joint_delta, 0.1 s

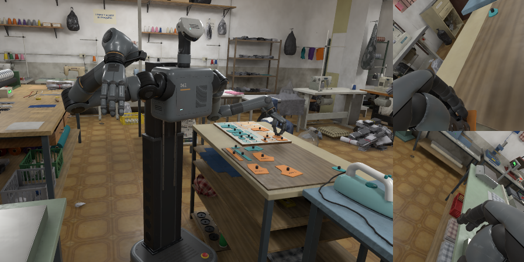R joints -37 69 73 139 77 -102 49, 331 -490 399, 0 0 -100, 82 -57 0, 96, tips 17 -13 122, 29 106 123, 6 107 125, -18 107 121. L joints -33 26 59 108 59 -74 -23, 191 685 79, 1 -1 -100, -92 -40 0, 3, tips 17 -35 124, 24 -56 124, 6 -55 125, -14 -43 56. Torso joints 711. Base. Camera 1131 -904 583, -70 65 -28, 67 74 4

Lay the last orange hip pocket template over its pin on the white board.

R500501499500500500500500 L479497528467545501434497t500491497i500505498m500504497r500500500 B500500500
